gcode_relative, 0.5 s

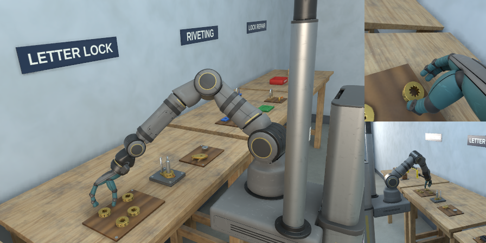R 504 302 47, -14 27 -95, 89 46 0, 49, tips 13 8 105, 20 70 106, 6 69 105. Base. Camera -214 835 595, 55 -77 -32, -83 -56 -7

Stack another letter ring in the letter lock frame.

G91 G1 X1.5 Y3.9 Z-26.2 A0.0 B0.0 C0.0 S49.1
